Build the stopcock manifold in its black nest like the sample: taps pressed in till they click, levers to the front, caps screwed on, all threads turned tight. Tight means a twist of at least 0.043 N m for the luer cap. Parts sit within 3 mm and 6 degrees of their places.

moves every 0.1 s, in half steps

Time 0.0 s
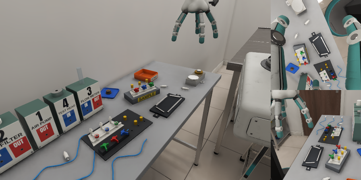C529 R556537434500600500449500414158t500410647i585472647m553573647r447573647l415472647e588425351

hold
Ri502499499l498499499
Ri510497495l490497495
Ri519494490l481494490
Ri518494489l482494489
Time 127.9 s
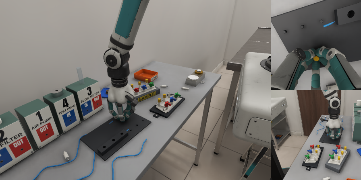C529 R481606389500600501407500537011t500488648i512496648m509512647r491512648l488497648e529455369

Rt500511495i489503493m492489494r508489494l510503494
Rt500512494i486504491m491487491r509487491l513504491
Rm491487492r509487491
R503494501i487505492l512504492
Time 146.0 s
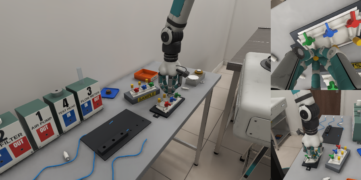C529 R534598426501600500415501553008t500488647i512496646m507510646r493510646l488497646e560444388

R502498499501602502500t500509495i488504493m493490493r506491493l511503494
R502498499501602502500m493489493
R502498499500604500500i488505493
R502500499500606500500
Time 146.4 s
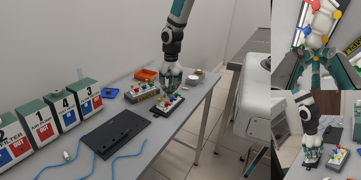C529 R534598426500600500477500597008t500488647i511496646m507510646r493510646l489497646e560444388

R502500499500606500500
R502498499500608500500
R502498499500608500500
R502498499500608500500
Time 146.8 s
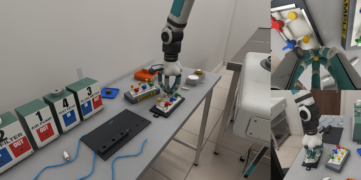C529 R534598426500600499554500584008t500488647i511496646m507510646r493510646l489497646e560444389

R502500499500608500500
R502500499500606500500
R502498499500606500500
R502498499500606500500
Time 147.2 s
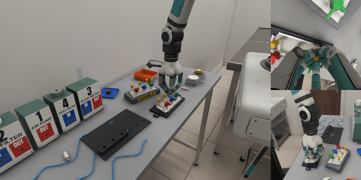C529 R534598426500600499598500519008t500488647i511496646m508509646r494510646l488497646e560444389

R502500499500604500500
R501500497502602499500t500509495r504490494l512501493
R501498497502602499500
R502498499500576500500i489508493m489492493r502489494l512498494
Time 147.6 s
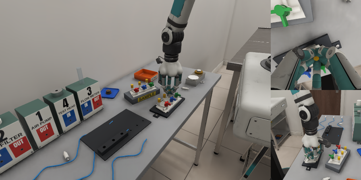C529 R534598426500600500585500447008t500488647i510493646m510507646r495511645l488499646e560444388

R502498499500534500500
R502498499500508500500i491510493m488494493r501488494l512495494
hold
Ri491510493r502489494l512496494
Rt500504498i496505498m494497498r500494498l506498498
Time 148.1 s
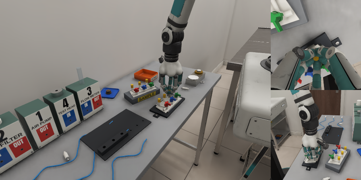C529 R534598426500600500580500440008t500488647i510493646m509507646r495511645l488499646e560444389

Rt500499500i500500501m501500500r500499500l501500500
Ri501500500r499500500l499500500
Rm500501499r499500499
Rt500500499i501500499r499501499l499499499
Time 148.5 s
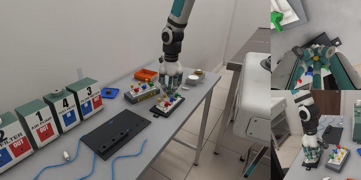C529 R534598426500600500580500440012t500486647i512493647m511508646r494513646l486500646e560444388

Rt500499499i501500499m500502499
Rt500495500i504499500m503505500r496504500l495497500
Ri505500500m502506501r495503501l495496501
Ri504501500m500505501l497496501
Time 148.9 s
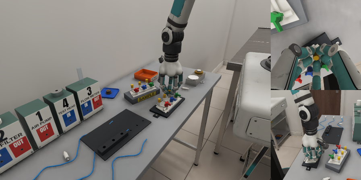C529 R534598426500600500580500440020t500482647i516492646m513513646r491516646l482496646e560444388

Rr498500501
R502496499
R502494499i501501500
R502494499
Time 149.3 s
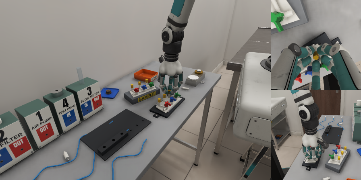C529 R534597426500600500580500440021t500481647i518494646m512515647r489516646l482495646e560444388

hold
hold
R502496499
R502488499t500496500i503499500m502503500r498503500l496498500
R502482499t500493500i507498500m504506500r495505500l493497500
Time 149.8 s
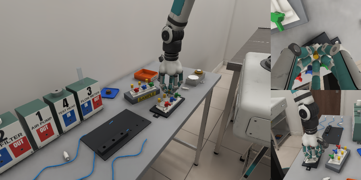C529 R534596426500600500580500440023t500480647i518494646m512515647r489516646l482494646e561443387

R502480499t500492500i508498500m505507500r494507500l492497500
R502476499t500494500i506498500r496505500
R500462500m502503500
R501446497
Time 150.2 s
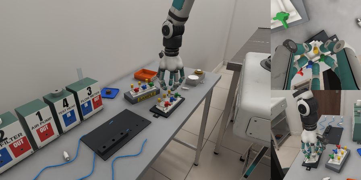C529 R534591426500600500580500440039t500472647i526492646m517522646r484522646l474492646e563440384

R502434499m500501500
R502434499
R502448499
R502464499
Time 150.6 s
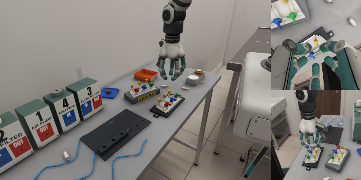C529 R534578426500600500580500440040t500472647i526491646m517523646r484522646l474491646e569434375

R502480499
hold
hold
hold
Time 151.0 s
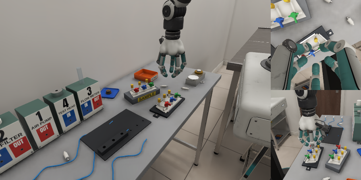C529 R534575426500600500580500440040t500472647i526491646m517523646r484522646l474491646e570433373

hold
hold
hold
hold
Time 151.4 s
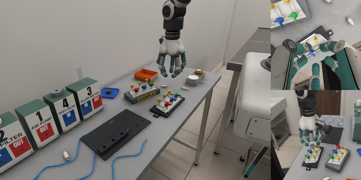C529 R534575426500600500580500440040t500472647i526491646m517523646r484522646l474491646e570433373

hold
hold
hold
hold
